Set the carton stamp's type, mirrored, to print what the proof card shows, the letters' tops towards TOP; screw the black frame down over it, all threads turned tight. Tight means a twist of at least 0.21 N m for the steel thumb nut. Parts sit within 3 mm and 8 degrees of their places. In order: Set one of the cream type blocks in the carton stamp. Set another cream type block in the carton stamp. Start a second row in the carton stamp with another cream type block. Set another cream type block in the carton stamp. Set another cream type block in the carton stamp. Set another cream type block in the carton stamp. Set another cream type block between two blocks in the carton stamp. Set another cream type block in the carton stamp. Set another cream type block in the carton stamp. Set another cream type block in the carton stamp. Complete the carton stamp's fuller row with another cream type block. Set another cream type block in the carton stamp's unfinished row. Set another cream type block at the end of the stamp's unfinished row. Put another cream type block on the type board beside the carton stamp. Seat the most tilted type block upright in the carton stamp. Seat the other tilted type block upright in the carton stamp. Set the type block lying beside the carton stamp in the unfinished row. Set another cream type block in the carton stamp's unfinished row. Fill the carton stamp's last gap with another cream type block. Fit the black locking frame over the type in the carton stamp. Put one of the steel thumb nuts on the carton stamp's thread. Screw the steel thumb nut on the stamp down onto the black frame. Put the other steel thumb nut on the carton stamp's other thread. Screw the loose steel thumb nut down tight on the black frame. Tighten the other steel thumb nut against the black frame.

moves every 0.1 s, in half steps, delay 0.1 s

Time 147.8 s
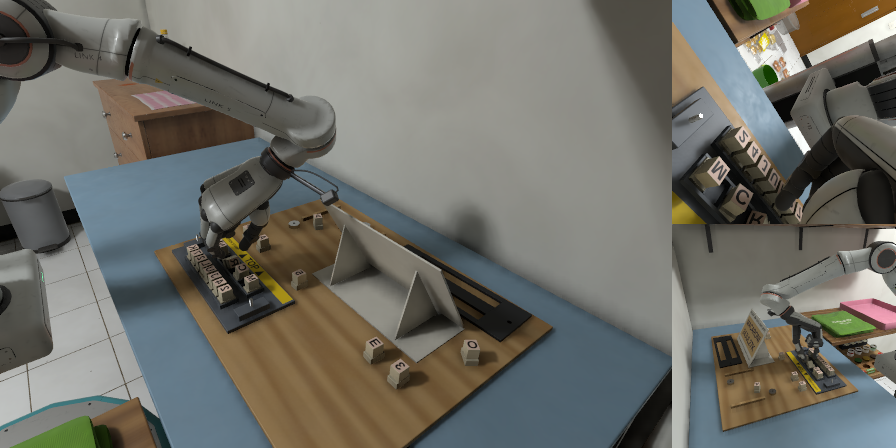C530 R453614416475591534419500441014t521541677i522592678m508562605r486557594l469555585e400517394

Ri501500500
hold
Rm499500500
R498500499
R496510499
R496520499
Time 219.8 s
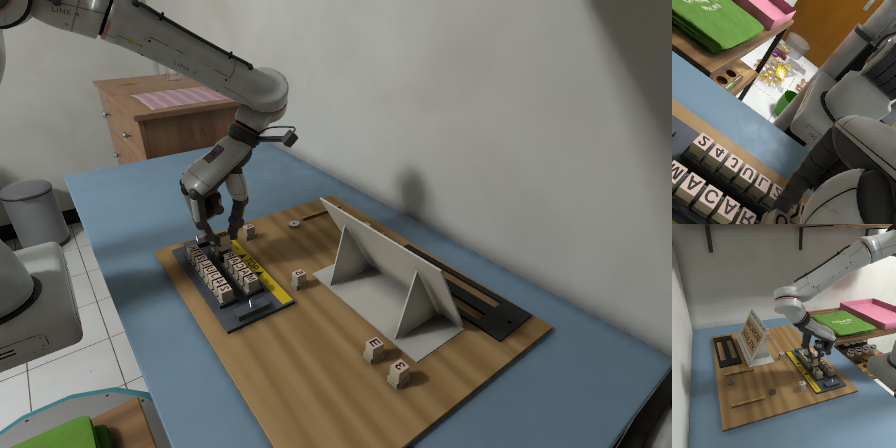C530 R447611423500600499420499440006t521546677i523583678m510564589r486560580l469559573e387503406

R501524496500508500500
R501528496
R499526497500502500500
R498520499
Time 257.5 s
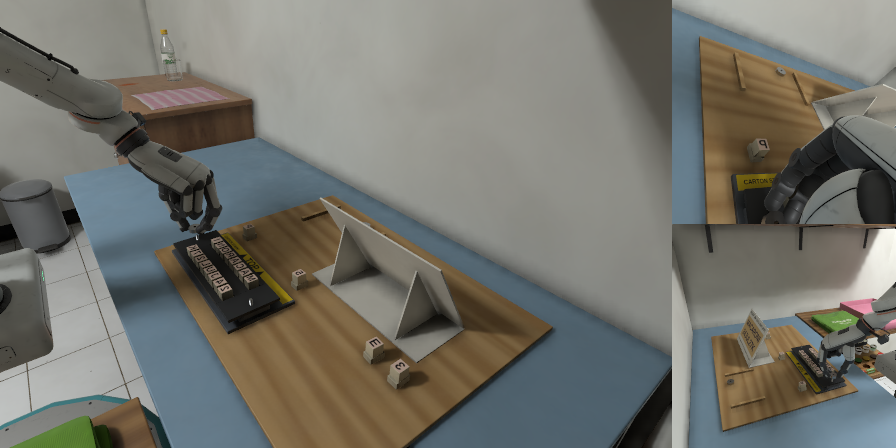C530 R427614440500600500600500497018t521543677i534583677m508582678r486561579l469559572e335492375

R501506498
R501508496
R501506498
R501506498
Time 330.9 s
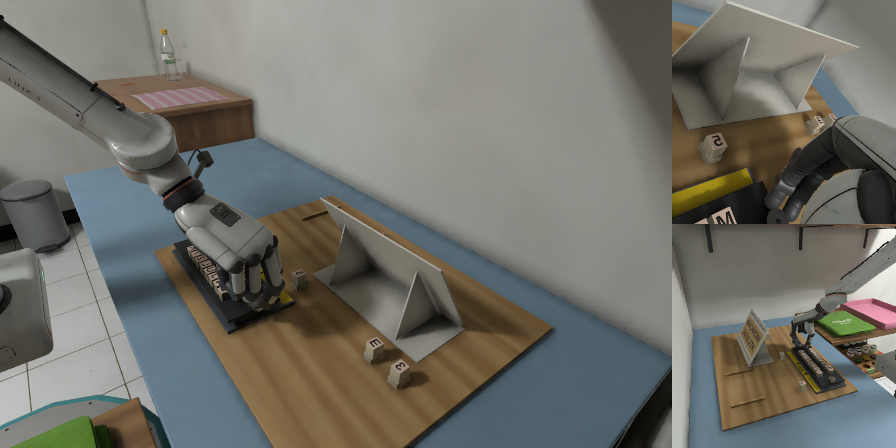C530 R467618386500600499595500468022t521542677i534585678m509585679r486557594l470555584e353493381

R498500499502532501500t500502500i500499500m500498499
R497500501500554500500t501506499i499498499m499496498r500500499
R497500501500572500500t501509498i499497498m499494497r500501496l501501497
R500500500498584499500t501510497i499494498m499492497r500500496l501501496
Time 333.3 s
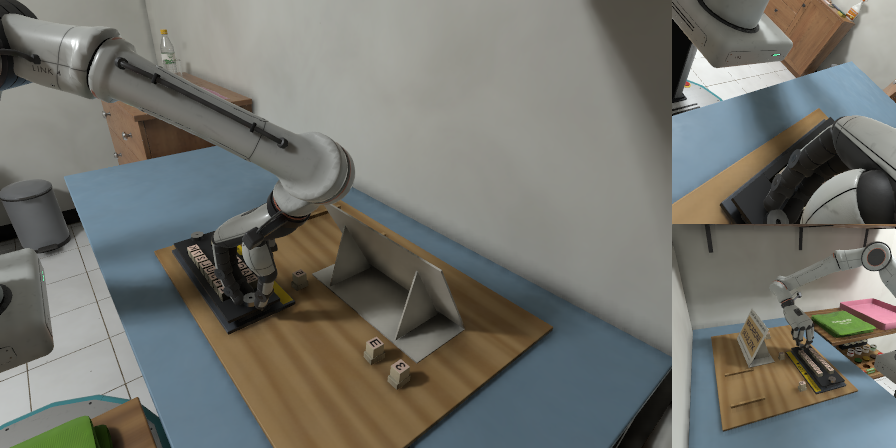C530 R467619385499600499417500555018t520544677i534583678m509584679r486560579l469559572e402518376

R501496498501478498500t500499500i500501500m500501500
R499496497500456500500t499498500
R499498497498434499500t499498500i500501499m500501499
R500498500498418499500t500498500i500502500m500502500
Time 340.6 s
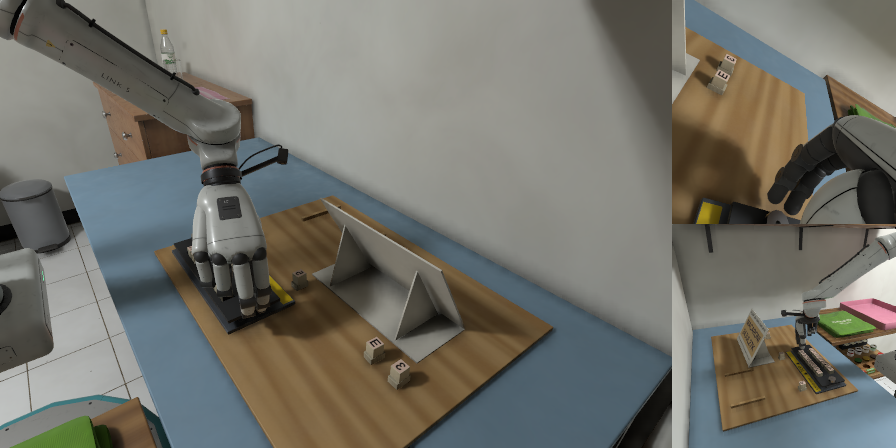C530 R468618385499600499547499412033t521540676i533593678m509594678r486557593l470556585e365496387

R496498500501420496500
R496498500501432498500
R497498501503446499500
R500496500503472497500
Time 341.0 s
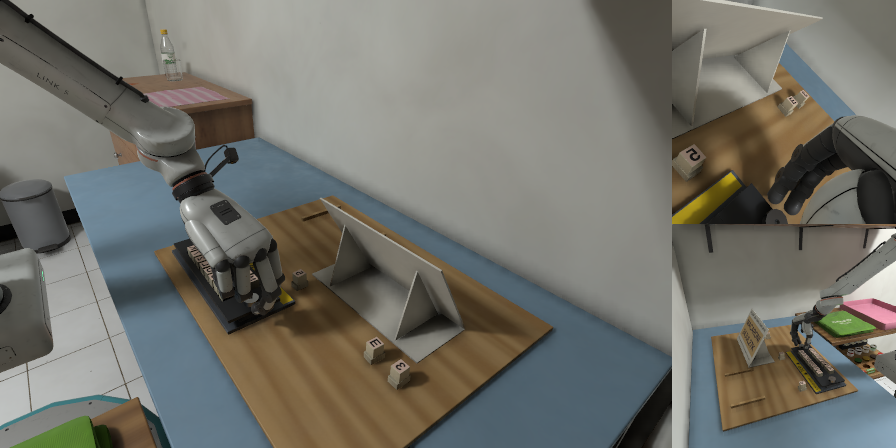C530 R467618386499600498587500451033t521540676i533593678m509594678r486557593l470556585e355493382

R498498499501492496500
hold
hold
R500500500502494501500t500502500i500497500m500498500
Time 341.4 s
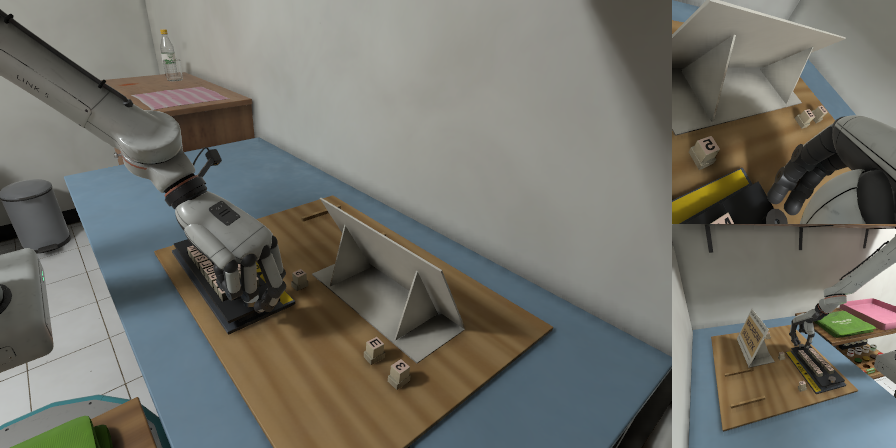C530 R467618386501600499591499458033t521540676i533593678m509594678r486557593l470556585e353493382

R501502498502488501500t500505500i500495500m500496500
Ri500495500m500496500
Rt500504500i500495500m500496500
Rt500499500i500495500m500496500
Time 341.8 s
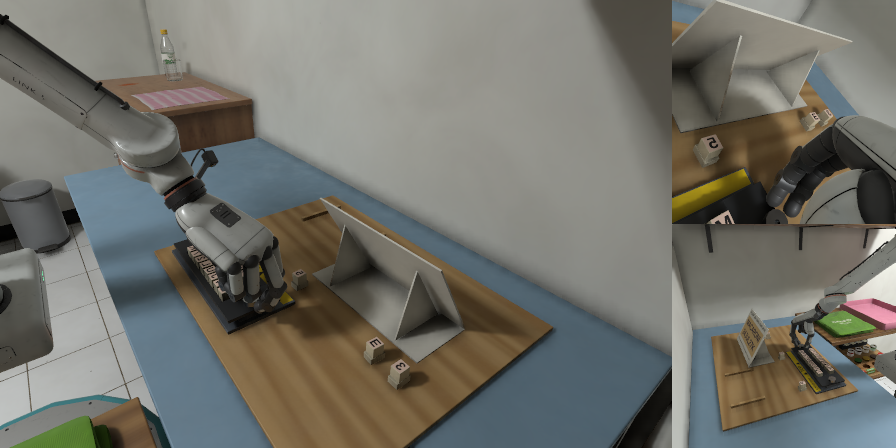C530 R468619386500600500593500463025t521543677i533588678m509590678r486557593l470556585e353493381

R500500500500502500500i500495500m500496500
R500500500500520500500i500494500m500496500
R497500501500542500500i500500499m500496501
R497500501500562500500m500496500
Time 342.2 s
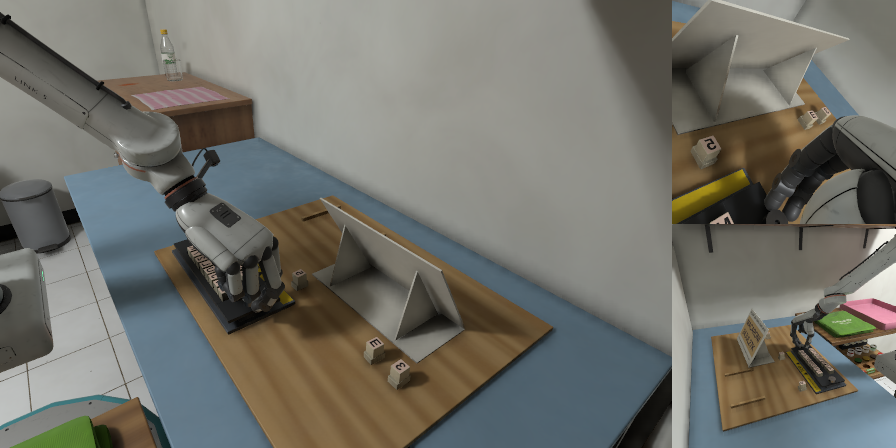C530 R468619386500600500588500453022t521542677i534584679m509585678r486557593l470556585e355493382

R498500499499576502500t500502500i500497499m500500499
R500500500499586502500t501506499i500494499m500498498r500500499l500500499
R500500500499588502500t501510498i499493499m500496498r500500496l501500496
R500502500499592502500t501511497i499494499m500494498
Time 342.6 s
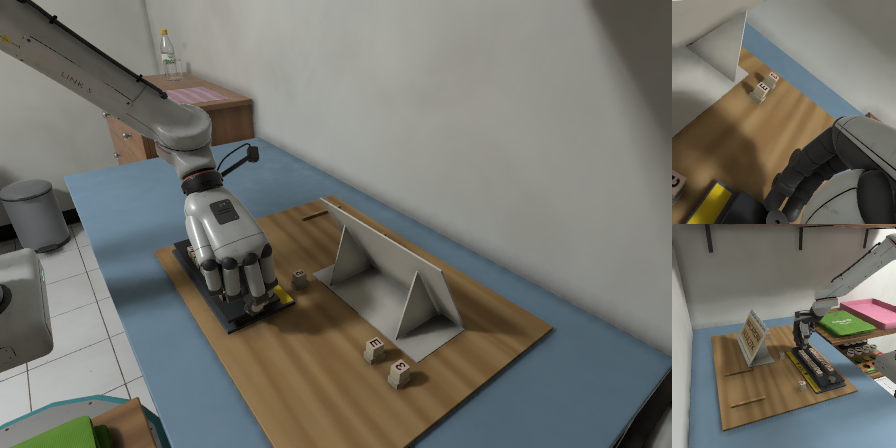C530 R468618385501600500547500412019t521543677i534582678m509585678r486557593l470556584e368497388

R500502500499594502500r500500496l501501496
R499502502499600502500r500500496l501501496
R500502500499602502500m499494498r500500496
R500502500501604503500r500501496l500501497
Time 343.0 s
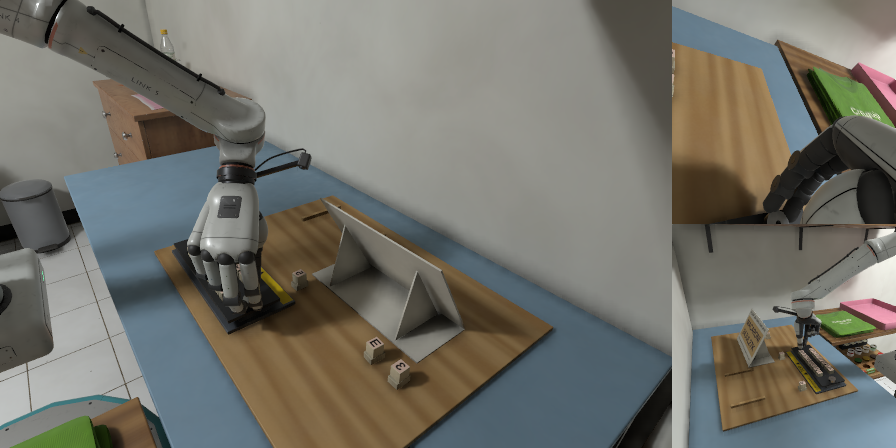C530 R468618385502600498475499403018t520544676i534581678m509585678r486557587l470557579e386506393

R500502500503604503500t503509498r499501496l500501497
R500502500504606501500
R500502500502604501500i498494498r499501496l500501497
R500502500502604501500
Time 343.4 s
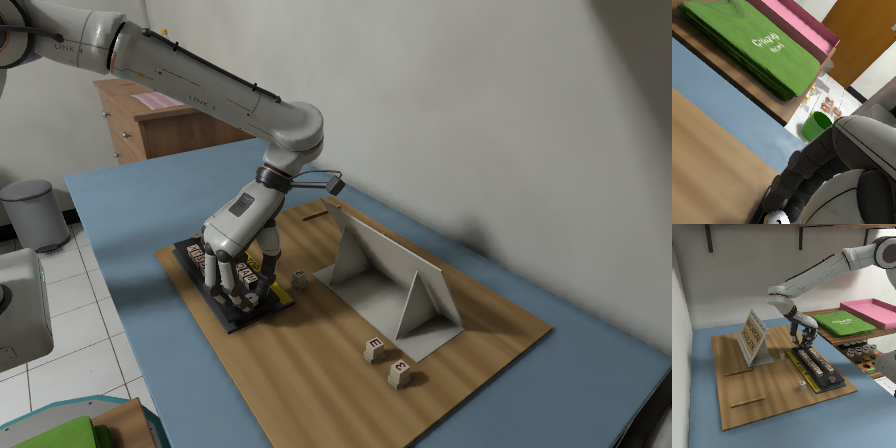C530 R467618385501600497414499449017t520545676i534582678m509585678r486558583l470558576e401517389

R500500500503604499500r500502498l500501497
R500500500503598499500
R501500498504590500500m500495498r500502499
R501500498505576498500
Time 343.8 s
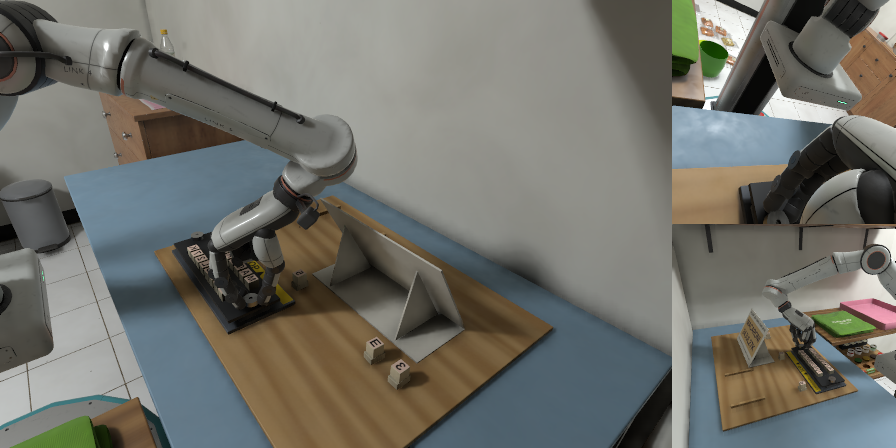C530 R467618385499600496403500523017t521545676i534582678m508584678r486560580l469559572e404520380

R501500498503558497500
R501500498503532497500
hold
hold
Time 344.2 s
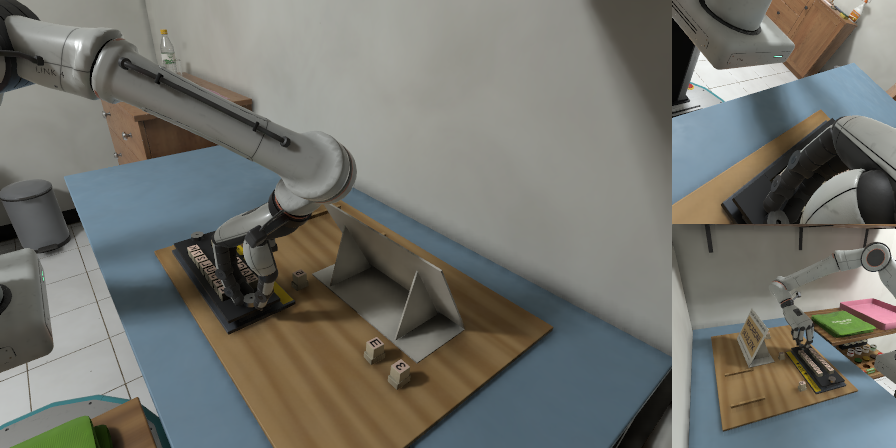C530 R467619385498600498417500555017t521545676i534582678m509585678r486560580l469559572e403518376

R500498500t501506499i499495499m500496499
R500496500501496498500t500502500i500498500m500499500
R501496498501478498500t500499500i500501500m500501500
R501498498501454498500
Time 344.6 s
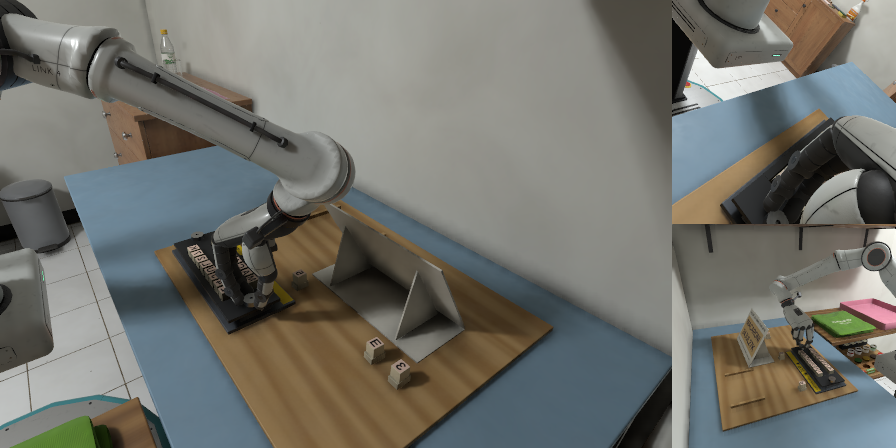C530 R467618385499600499415500553019t521544677i534582679m509585679r486560580l469559572e403518377

R500498500499432497500t500498499i499502499m500502499
R500498500498416499500t500497500i500502500m500502500
R500498500497406501500t500494500i500506500m500507500r500499502l500499502
R500498500497400501500i500510499r500496504
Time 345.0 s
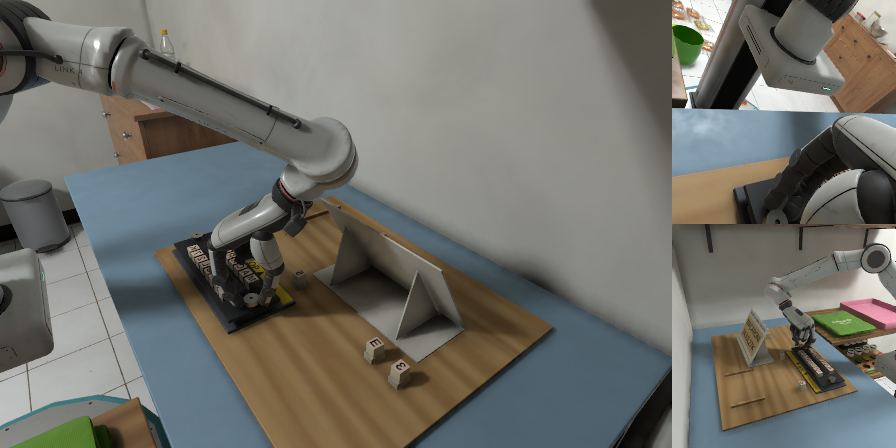C530 R467618385500600499400500501025t521541676i534586679m509588678r486560580l469559572e403519385

R500498500498396499500t500498500r500498508l501497507
R500498500498392499500t500501500i500504499r500499506l501498505
R500496500497394501500t500502500r500500504l502497505
R497496501497396501500i500499500r500500503l501498504
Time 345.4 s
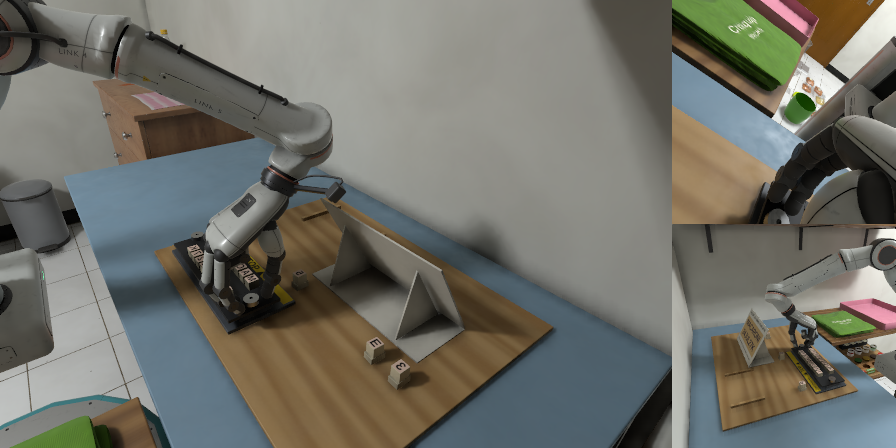C530 R468618385501600499428500430035t521538676i534595678m509594678r486558587l469556579e394511392

R497496501498396499500r500500503
R498496499498396499500r500500503l500500503
R500496500498398499500r500500503
R499496502500402500500r500500503l500501502
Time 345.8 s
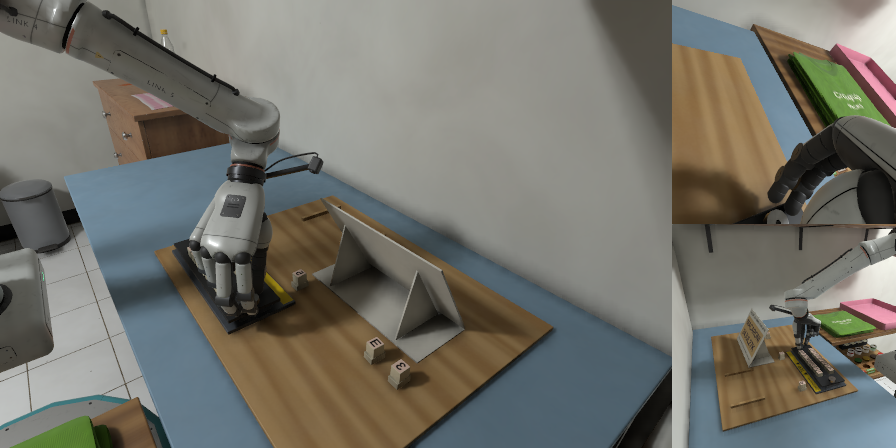C530 R468618385500600499499499400033t521539676i534594678m509594678r486557591l470554583e376500391

R497496501501406498500
R496498500501410498500
R496498500501414498500
R498496499501418498500
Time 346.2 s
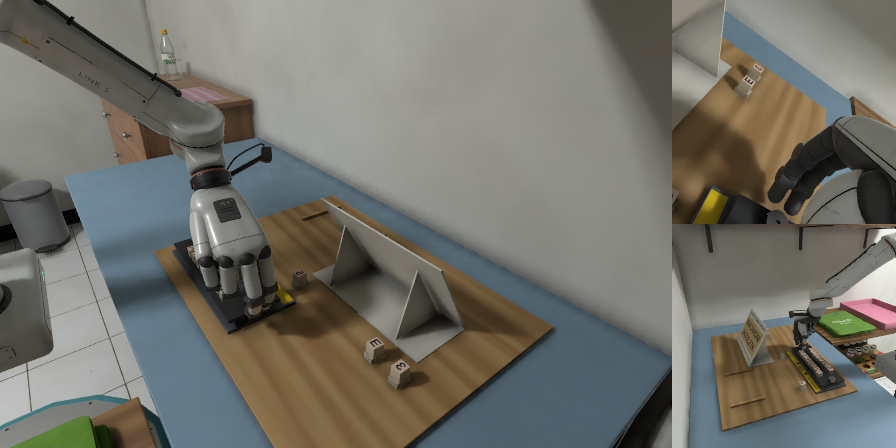C530 R468618386499600500564500423033t521539676i534594678m509594678r486557594l470555584e361494385

R498496499501428498500
R498496499501446498500
R498496499501468496500
hold
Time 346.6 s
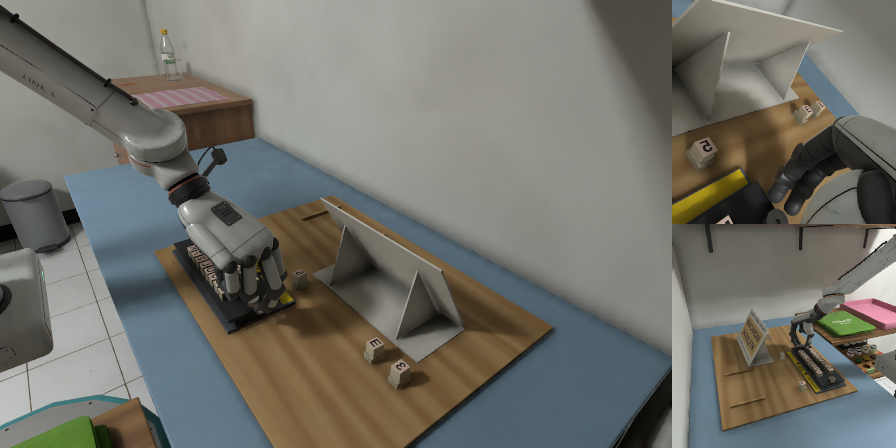C530 R468618386499600499592501461033t521539676i534594678m509594678r486557594l470555584e353493382

hold
hold
R498502499500494500500t500502500i500499500m500496499
R499504497500488500500t500504500i500496500m500494499
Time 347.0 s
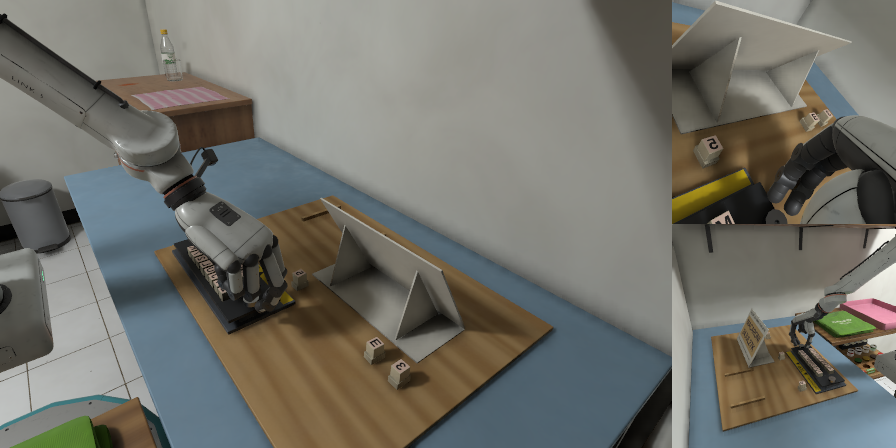C530 R467618386500600500593500463033t521539676i534594678m509594678r486557594l470555584e353493381

hold
R498500499500496500500t500504500i500496500m500496500
Ri500496500m500496500
R500500500500504500500t500503500i500496500m500496500
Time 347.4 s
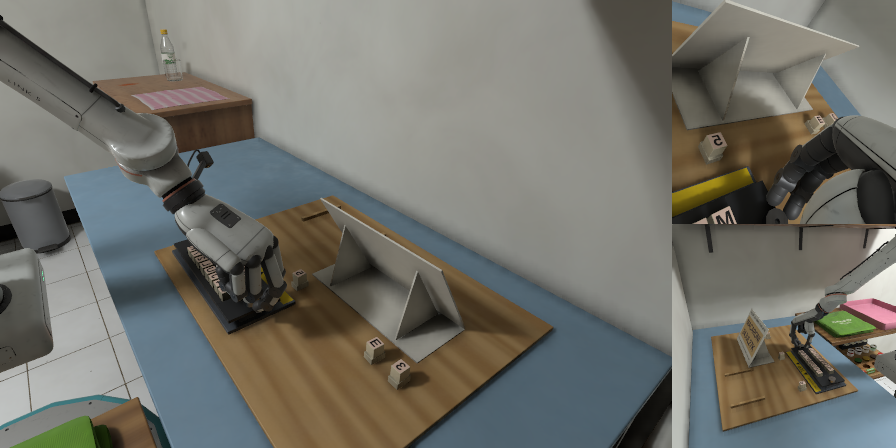C530 R467619386500600500595500469024t521543676i534589678m509587678r486557594l470555584e353492381

R500500500500516500500t500498500i500496500m501500500
R500500500500532500500i500496500m500501500
R500500500500554500500i500496500
R500500500498572499500t501503500i499500500m500498500
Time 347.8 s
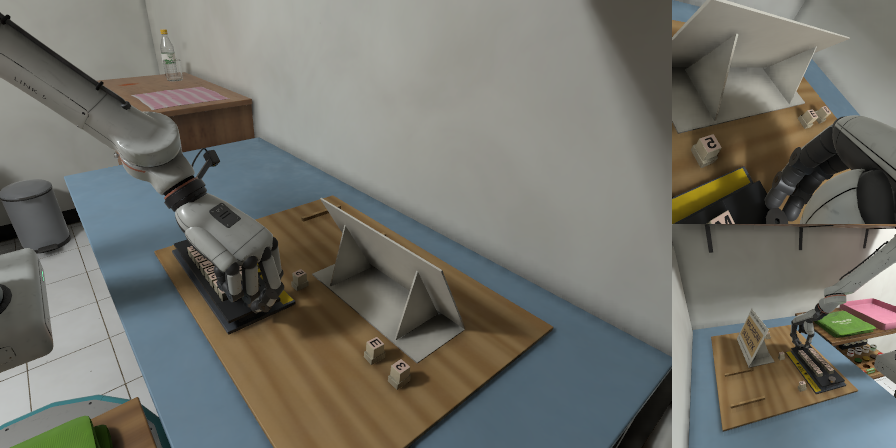C530 R467619385500600500588500452023t521542676i534585678m509587678r486557594l470555584e356493383

R500500500497582501500t501507499i499499499m500497499r500500498l501501499
R498500499499588502500t501511498i499498499m500495499r500500496l501501496
R500500500499594502500m500496498r500500496
R501500498497598501500t502510498i499495499m500496499r500500496l501501496
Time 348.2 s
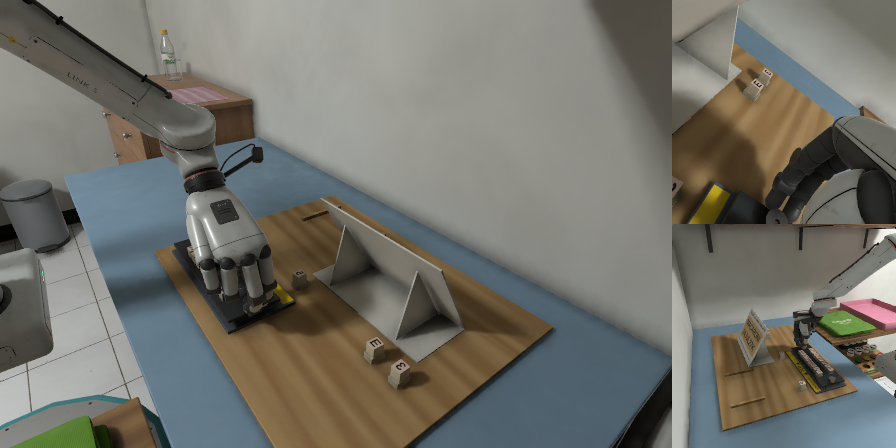C530 R468618385501600500542500409020t521544677i533585678m509584677r486557591l470556582e369497389

R501500498499604502500r500500496l501501497
R501500498499608502500r500500496l501501497
R501502498501608503500t502511497r500501496l500501497
R501502498501608503500r499501496l500500497
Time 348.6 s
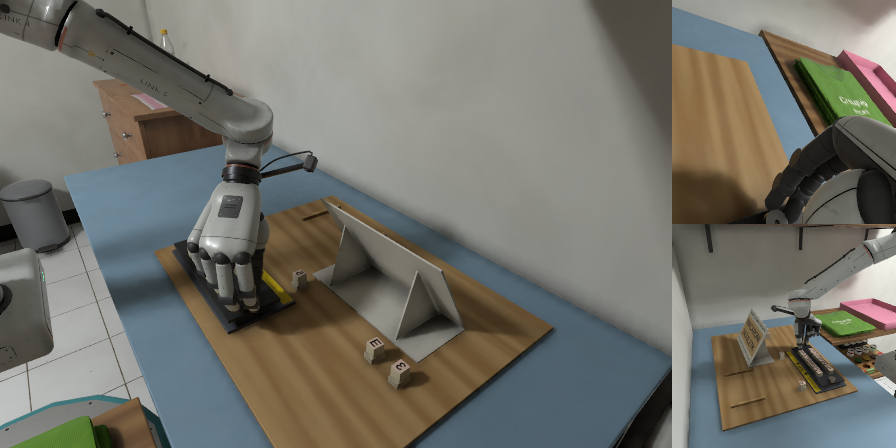C530 R468618385502600498465499406019t520544677i533584678m509584678r486557586l470557578e389508393

R501502498501608503500r499501496l500501497
R501502498502610501500
R499502497502610501500t503510498r500501497l500501497
R499502497502606501500
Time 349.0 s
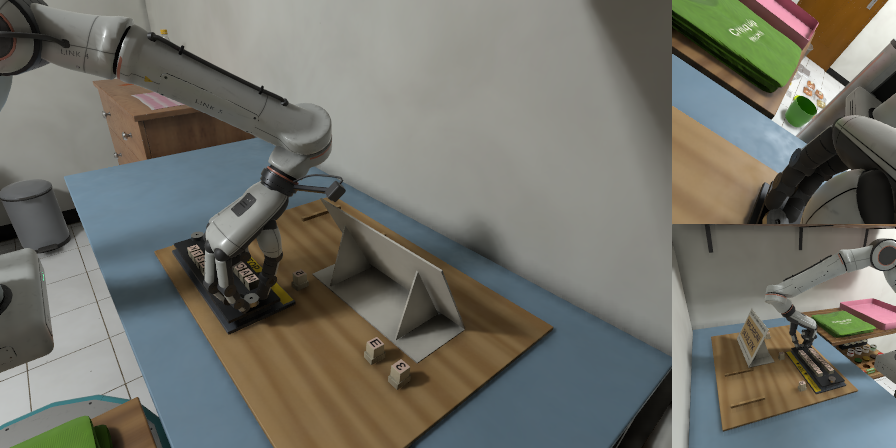C530 R467618385501600497407500463019t519545676i533585678m509584678r486558582l470558574e402518388

R499502497503602499500t504510498r500502498l500501498
R500500496503596499500
R499500497504580500500
R499500497503562499500
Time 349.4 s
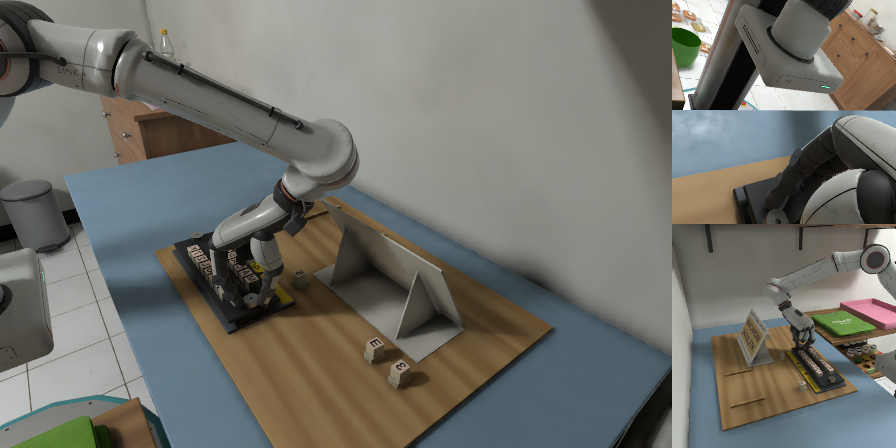C530 R467619385499600497407500536019t520545676i533585678m509584678r486560580l469559572e404519379

R497500497503534497500
R497500497503512497500
R499500497
hold
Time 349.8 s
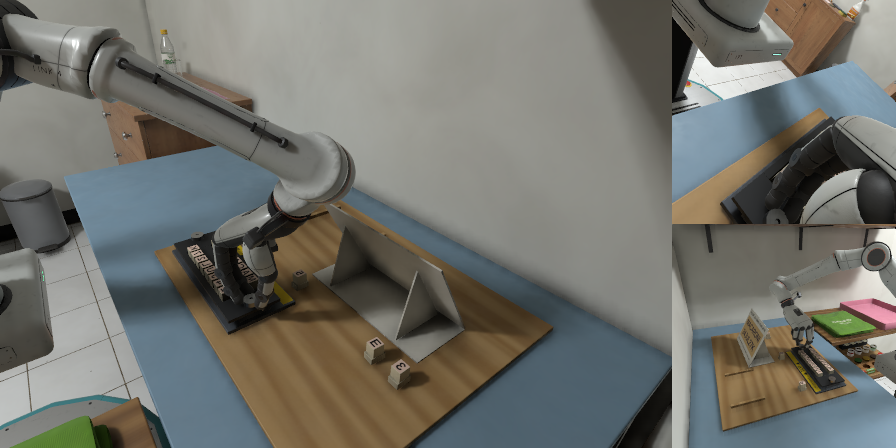C530 R467619385499600498417500556019t520545677i533585678m509584678r486560580l469560572e402518376

Rt503507498i500496498r500501500
R499498497t501502500i500499500m500499500
R497496497500496500500t500499500i500501500m500501500r500499500
R497496497500478500500t500498500m500501500r500499500
R499498497500456500500t500498500i500502500m500502500
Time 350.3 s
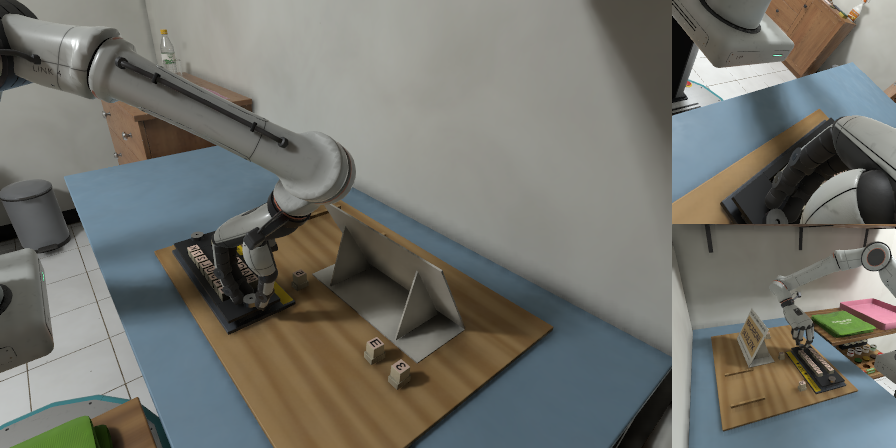C530 R467618385499600499413500549022t520543677i534586678m509586678r486560580l469560572e403518377

R500498500499434497500t500498500i500503500m500502500
R500498500498418499500t500495500i500507500m500507500r500500502l500499502
R498498499497410501500t501497500m500508499r500499503
R497500501497402501500r500498508l500499506
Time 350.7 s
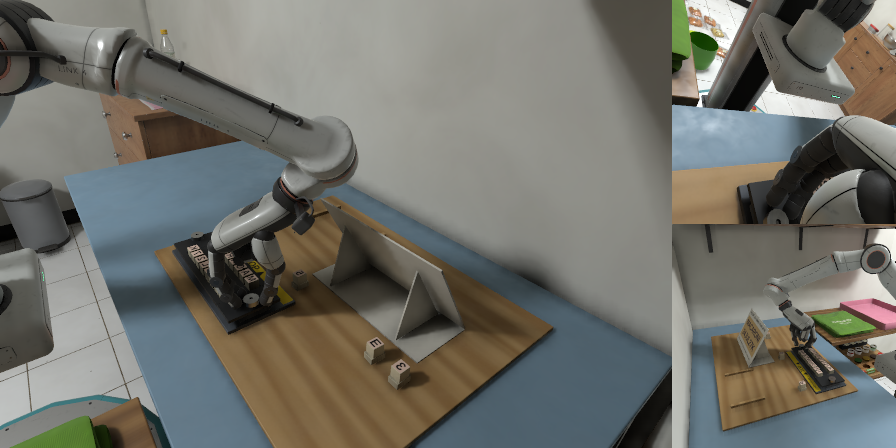C530 R467618385500600499400500494032t521539677i534592678m509592678r486559581l469559573e404519384

R499498502498398499500m500502500l502496506
R499496502498396499500m500499500l501498508
R498498499497400501500r499500503
R497498501498398499500m500499500r499500503l500501504
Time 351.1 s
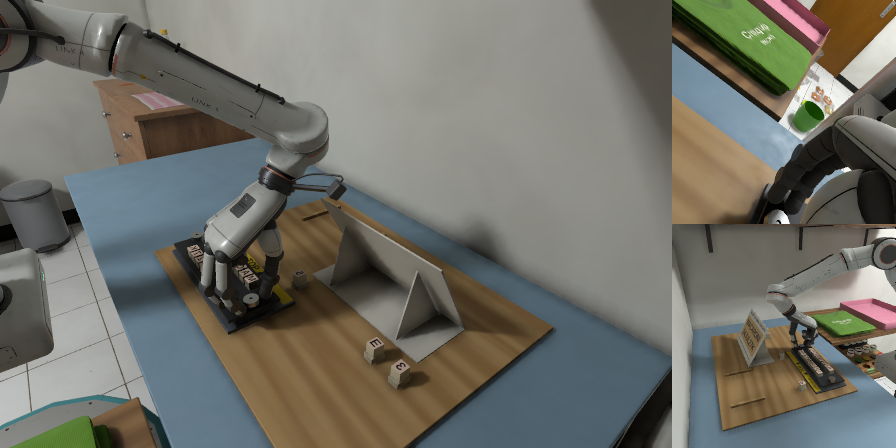C530 R468618385500600499433500426034t521539677i534594678m509594678r486558589l469556582e394512392

R499496502498398499500r500500503l500500502
R499496502498400499500r500500503
R499498502498402499500r500500503l501499501
R497498501499404497500
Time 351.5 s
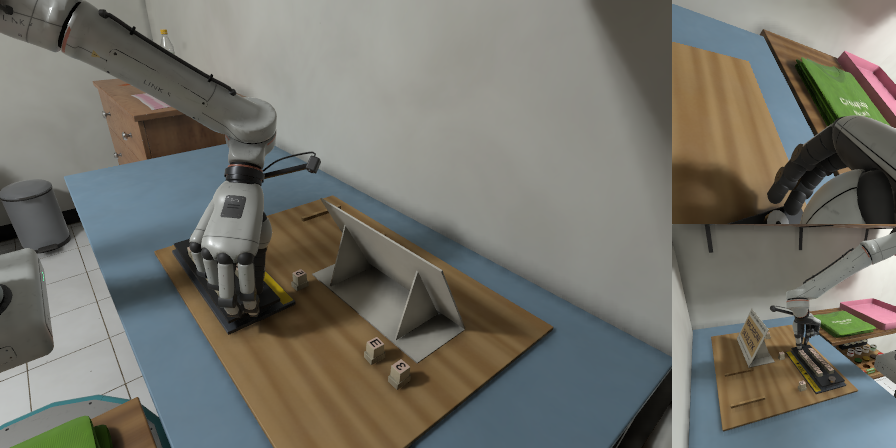C530 R468618385500600499504499400033t522539677i534594678m509594678r486557592l469556584e378501392

R496496500501408498500
R496496500501412498500
R497498501501414498500
R497498501501418498500
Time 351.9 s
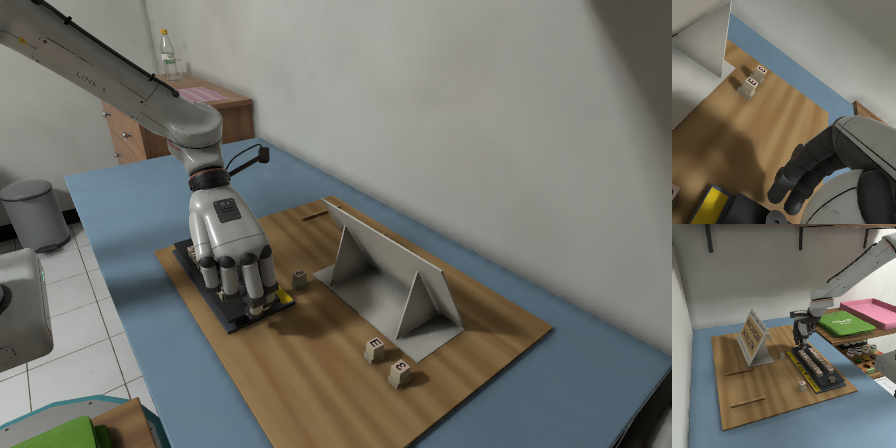C530 R468618385499600499567500426033t522539677i534594678m509594678r486557593l470555585e362494385

R497498501503432497500
R498496499503448497500
R498496499501470496500
hold
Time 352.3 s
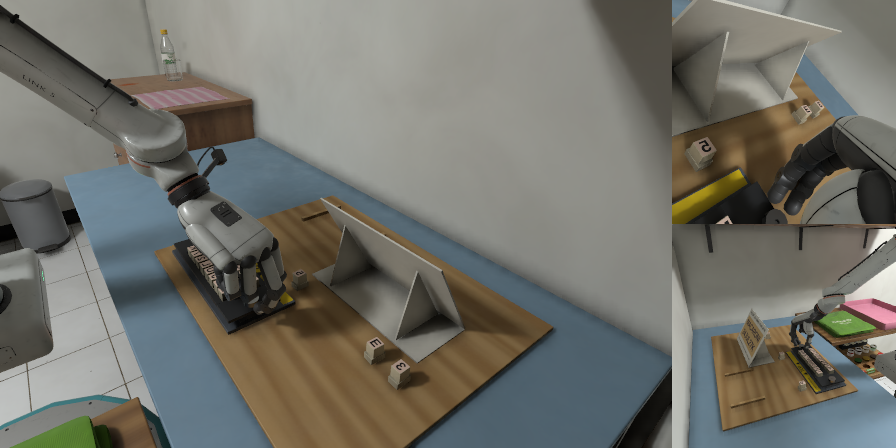C530 R467618385500600499591500458033t522539677i534594678m509594678r486557594l470555585e354493382

hold
hold
R498500499500494500500t500503500i500497500m500498500
R498502499500488500500t500505500i500495500m500495500
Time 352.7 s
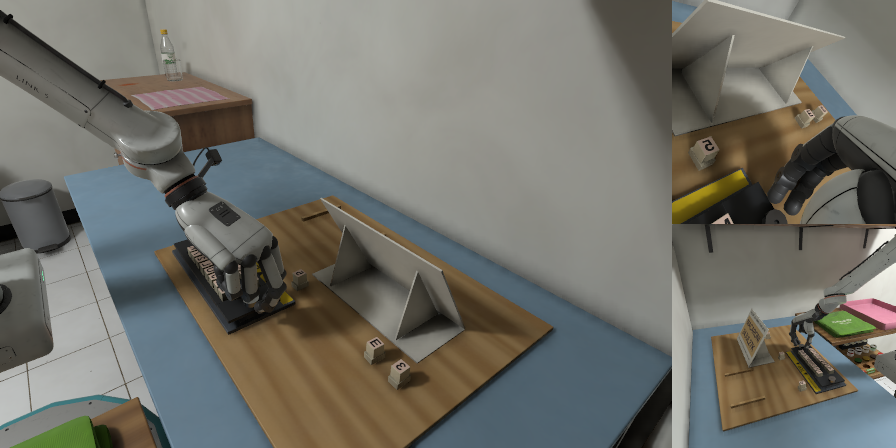C530 R467618386500600499592499460032t522540677i534593678m509593678r486557594l470555585e353493382

Rt500505500i500495500
Rt500505500i500494500m500495500
Rt500505500i500495500m500495500
R500500500500502500500t500499500i500494500m500495500
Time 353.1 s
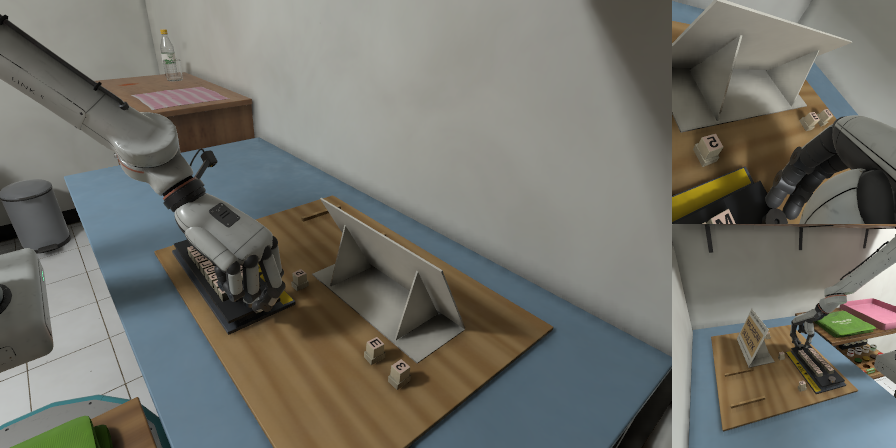C530 R467619385500600499593499463021t522544677i534587678m509587678r486557594l470555585e353493381

R500500500500520500500i500499499m500495500
R500502500500542500500t500503499i500498499m500499500
R498502499500562500500t500509498i499497499m500499499r500500499l500500499
R500500500500576500500t502512497i499495499m500498498r500500496l500500497
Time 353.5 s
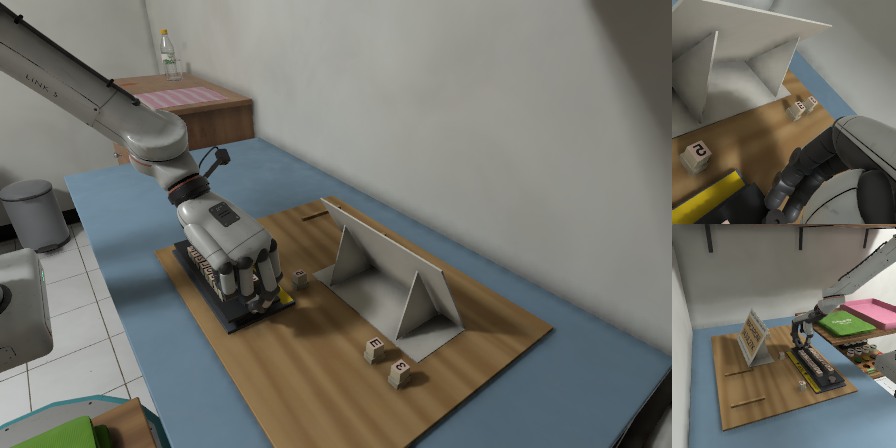C530 R467619385501600500578500438020t520544677i534585678m509585678r486557593l470555584e357493383

R502500501499584502500t503513497i499494499m500496498l501501496
R502500501499588502500r500500496l501501496
R502500501499592502500r500500496l501501496
R501500498499596502500t504512497r500501496
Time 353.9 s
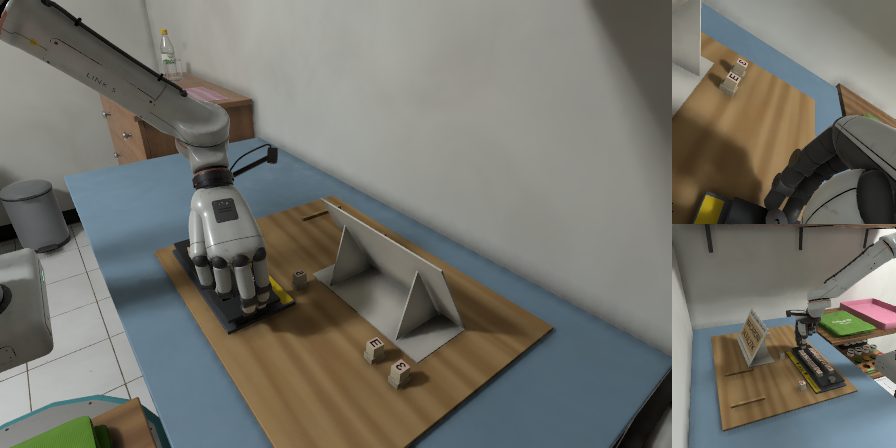C530 R468618385501600500523500403019t520544677i534584678m509584678r486557588l470556580e372498390

R501500498499600502500i499495498r500501496l501501497
R501500498499604502500r500501496l500501497
R501500498501604503500
R501500498501606503500r500501496l500501497
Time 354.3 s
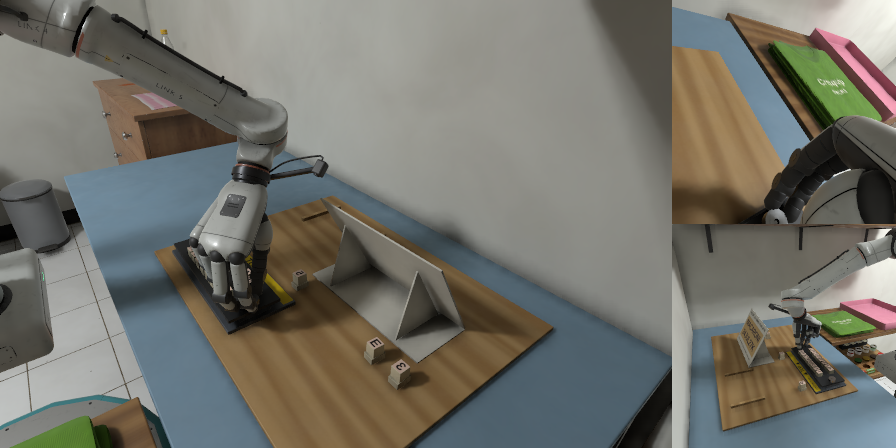C530 R467618385501600499448500415019t520544677i534585678m509584678r486558583l470558576e390509393

R501500496502604501500
R501500496502604501500
R500500496502604501500t505512497m499496498r499502498l500501498
R500500496502604501500
